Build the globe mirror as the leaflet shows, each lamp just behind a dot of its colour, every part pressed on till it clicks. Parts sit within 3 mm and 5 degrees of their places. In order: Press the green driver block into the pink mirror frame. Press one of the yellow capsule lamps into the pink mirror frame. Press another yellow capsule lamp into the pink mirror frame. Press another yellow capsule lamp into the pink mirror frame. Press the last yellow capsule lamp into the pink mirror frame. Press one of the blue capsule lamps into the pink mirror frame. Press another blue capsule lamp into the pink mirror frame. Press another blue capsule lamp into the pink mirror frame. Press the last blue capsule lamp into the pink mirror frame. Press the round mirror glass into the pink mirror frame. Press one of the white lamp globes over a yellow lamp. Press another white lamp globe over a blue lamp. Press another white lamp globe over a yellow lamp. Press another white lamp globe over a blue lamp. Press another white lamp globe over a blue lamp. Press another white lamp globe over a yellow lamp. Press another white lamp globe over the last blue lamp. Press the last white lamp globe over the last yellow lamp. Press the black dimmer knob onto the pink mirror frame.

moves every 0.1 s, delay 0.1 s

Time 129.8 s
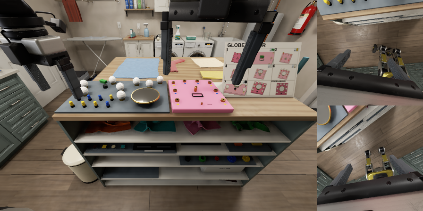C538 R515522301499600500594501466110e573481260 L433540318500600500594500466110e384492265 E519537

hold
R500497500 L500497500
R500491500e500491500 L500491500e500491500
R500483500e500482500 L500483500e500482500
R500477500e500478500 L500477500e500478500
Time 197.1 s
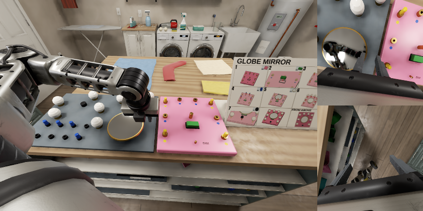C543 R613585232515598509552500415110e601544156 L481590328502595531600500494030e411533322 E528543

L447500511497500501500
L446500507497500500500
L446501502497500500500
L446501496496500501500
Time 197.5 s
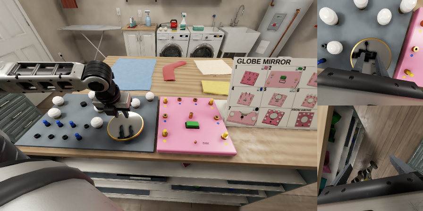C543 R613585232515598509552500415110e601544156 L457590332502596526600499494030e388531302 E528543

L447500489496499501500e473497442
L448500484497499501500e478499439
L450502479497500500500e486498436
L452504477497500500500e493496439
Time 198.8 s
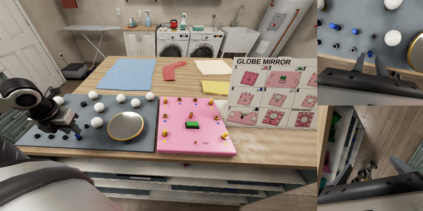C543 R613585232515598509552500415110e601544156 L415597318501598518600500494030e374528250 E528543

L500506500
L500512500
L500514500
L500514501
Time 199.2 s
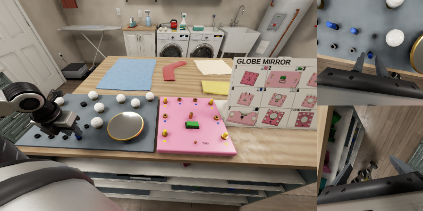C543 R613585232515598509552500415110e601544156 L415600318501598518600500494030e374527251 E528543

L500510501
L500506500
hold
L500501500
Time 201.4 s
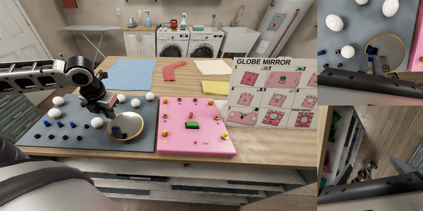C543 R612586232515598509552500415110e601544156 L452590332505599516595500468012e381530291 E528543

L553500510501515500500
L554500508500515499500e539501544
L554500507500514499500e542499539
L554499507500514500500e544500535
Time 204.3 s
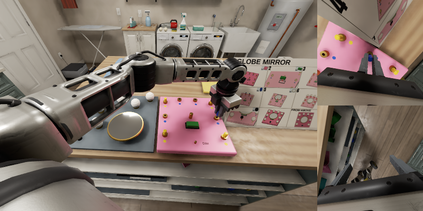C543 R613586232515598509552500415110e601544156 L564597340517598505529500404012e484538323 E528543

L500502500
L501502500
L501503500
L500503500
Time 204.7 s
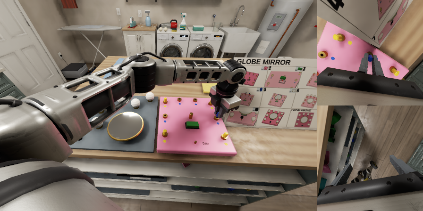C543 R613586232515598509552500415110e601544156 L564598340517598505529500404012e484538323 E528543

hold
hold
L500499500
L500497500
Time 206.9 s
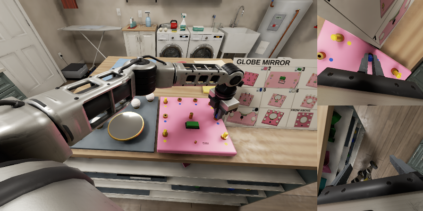C543 R613586232515598509552500415110e601544157 L564601340518598506529500404012e485540323 E528543

L499507500
L499502500
L500500500
L500500500500500500512
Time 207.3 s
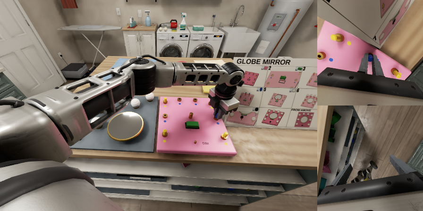C543 R612586232515598509552500415110e601544156 L564600340517598505529500404012e484540322 E528543

hold
hold
hold
L499498500
L498490500
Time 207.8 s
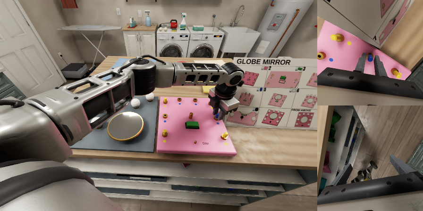C543 R613586232515598509552500415110e601544156 L564600340517598505529500404024e484540323 E528543

L494482500e492488505
L479480498500499500500e478484513
L462482498500498500506e459488518
L452488498500495500500e448495517
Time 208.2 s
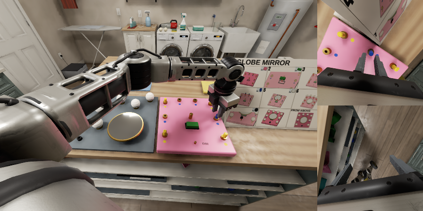C543 R612586232515598509552500415110e601544156 L559594340517598506530500404024e479535326 E528543

L448494498500492499500e447495514
Re500502499 L447499497500491499500
L447499497500490499500
L446500497500489499500
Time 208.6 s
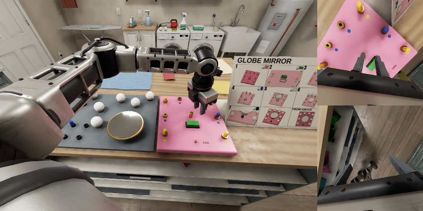C543 R612585232515598509552500415110e601544156 L537590339518598508539500408030e455532332 E528543

L445502497500488499500
L446501498500488499500
L447500497501489499500
L447500497501489499500
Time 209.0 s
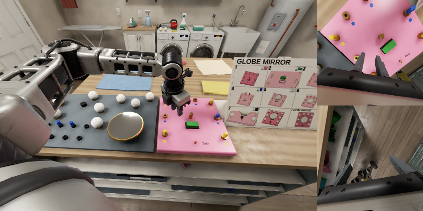C543 R612586232515598509552500415110e601544156 L511590338519597513557500418030e425532329 E528543

L447500498501489499500
L446500498501489499500
L446501497501489499500
L447501497501488499500
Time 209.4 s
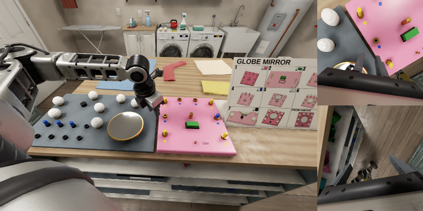C543 R613586232515598509552500415110e601544156 L490590337518597517568500427030e408532320 E528543

L447500498501488499500
L447500498501489499500
L447500497501489499500
L447500498501489500500
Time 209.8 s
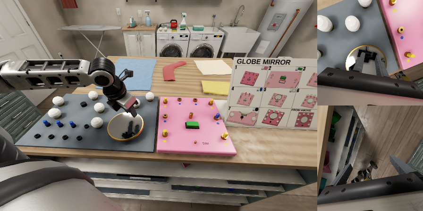C543 R613586232515598509552500415110e601544156 L463590336517596523581500442030e384531296 E528543

L447500498501489500500e475497448
L447500497502489499500e481498446
L447500497502489499500e486498446
L446500498501489500500e491497451
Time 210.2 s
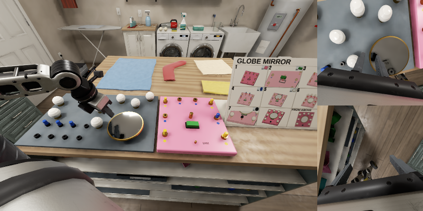C543 R613585232515598509552500415110e601544156 L442590335514595527589500455030e376529278 E528543

L446501498501489500500e495497454
L447502498502489500500e498497458
L448503497502490500500e501497464
L454507498501493500500e502498475
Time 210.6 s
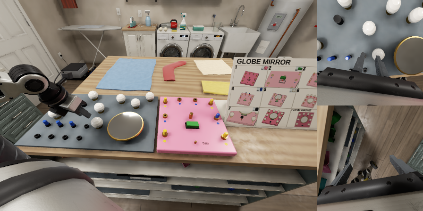C543 R612586232515598509552500415110e601544156 L418591334510594532596500470030e374528257 E528543

L464511498500496500500e502502484
L478512499
L489512499
L496507500
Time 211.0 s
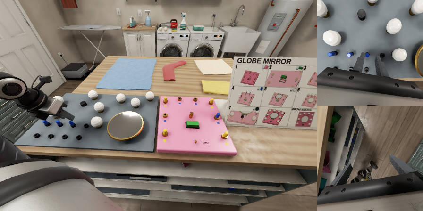C543 R613585232515598509552500415110e601544156 L402594333508594533597499477030e374528249 E528543

hold
hold
L500506501
L500512503
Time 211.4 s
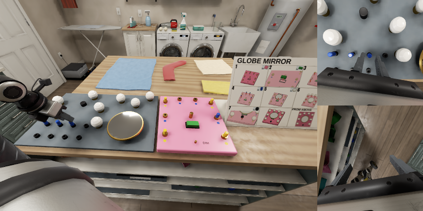C543 R613585232515598509552500415110e601544156 L401596333508594533597500477030e374528249 E528543

L500514502
L500514501
L500511500
L499506500
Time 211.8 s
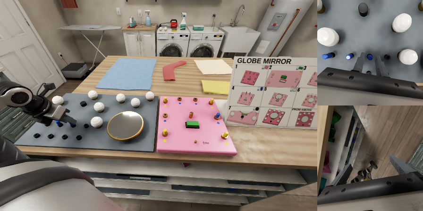C543 R613585232515598509552500415110e601544156 L401602334508594533597500477030e374528251 E528543

L499503500
hold
hold
L501500500500500500470
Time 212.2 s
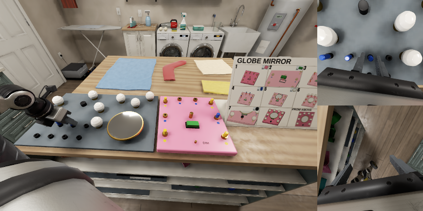C543 R613585232515598509552500415110e601544156 L401603334508594533597500477030e374528252 E528543

hold
L500500500
hold
hold
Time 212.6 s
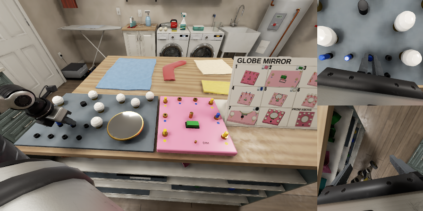C543 R613585232515598509552500415110e601544156 L401603334508594533597500477012e374528252 E528543

hold
L501490500
L504480501
L517475505e499501503
L532476509e499502517
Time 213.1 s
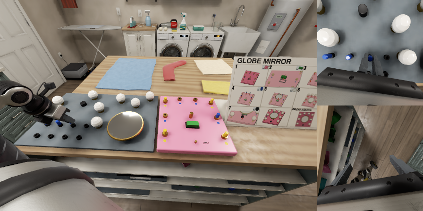C543 R613585232515598509552500415110e601544156 L402599334508594533597500477012e374527251 E528543

L543483512e499502530
L549491514e500503539
L551496514e503504546
L551499514
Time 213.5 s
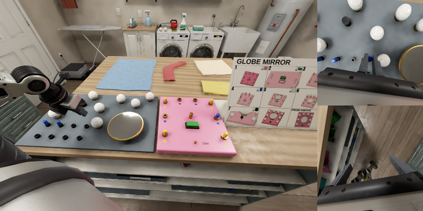C543 R612585232515598509552500415110e601544156 L422592340508594533597500477012e374529268 E528543

L551499514
L551500514
L551500514
L551500514
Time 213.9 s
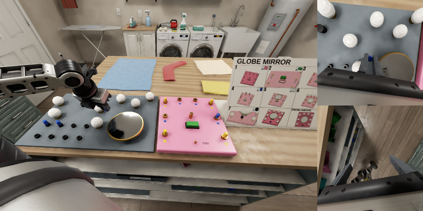C543 R612585232515598509552500415110e601544156 L445591346508594533597500477012e382531292 E528543

L551500514
L551500514
L551500514e539500543
L551500513
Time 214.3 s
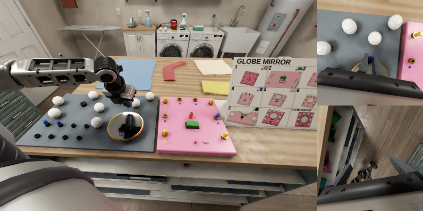C543 R612585232515598509552500415110e601544156 L465592351508594533597500477012e394532308 E528543

L551499514
L551500514
L551500514
L551499513
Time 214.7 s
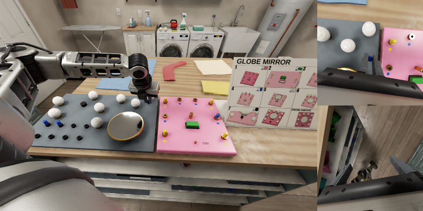C543 R612585232515598509552500415110e601544156 L488592357508594533597500477012e414532324 E528543

L551499513e548500516
L551500514e549499512
L551500514e550501508
L550500514e551502504
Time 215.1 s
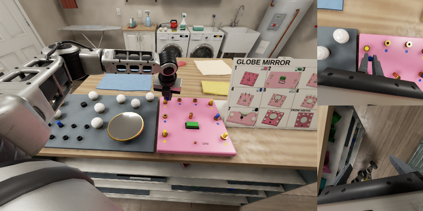C543 R613586232515598509552500415110e601544156 L511592363508594533597500477012e437533331 E528543

Re501502501 L550500514e553501499
L549500514
L544500513
L537501511
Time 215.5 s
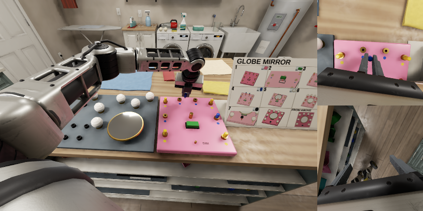C543 R612585232515598509552500415110e601543156 L534592369507594532597500477012e460534331 E528543

L525504508
L514506505
L505504503
L501501502501500500500
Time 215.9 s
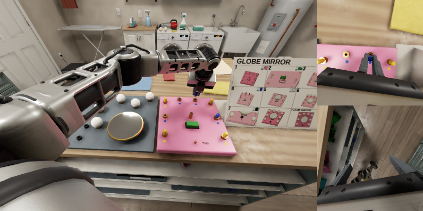C543 R612585232515598509552500415110e601543156 L546593372508594533597500477012e475535327 E528543

hold
hold
L500503500
L501506500
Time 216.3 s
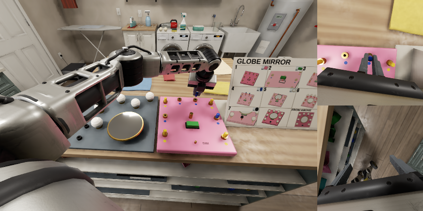C543 R613585232515598509552500415110e601543156 L546594372508594534597500477012e475536327 E528543

L501507500
L501506500
L500505500
L500504500
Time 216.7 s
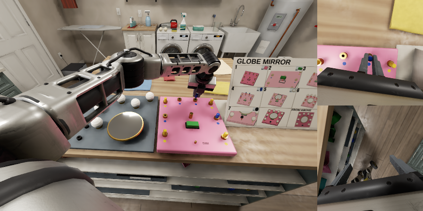C543 R613585232515598509552500415110e601543156 L547596372508594533597500477012e476537327 E528543

L500503500
L500502500
L500502500
L500503500
